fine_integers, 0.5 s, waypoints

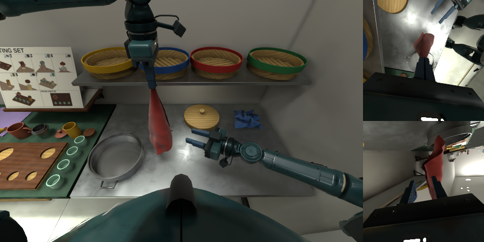R 433 -41 195, 47 86 -18, -88 48 -1, 41. L 466 87 404, 0 0 -100, -100 0 0, 2. Base. Head 0 46. Camera 110 0 611, 70 0 -72, 0 -100 0
43290,-4084,19454,-9383,15519,7646,4095,46630,8655,40384,-22196,22220,-95,150,0,0,0,-10,8001

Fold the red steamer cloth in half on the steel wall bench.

46062,-1146,18566,-10716,14939,8804,2836,46584,8676,40396,-22211,22207,-94,142,13,1,2,15,7985
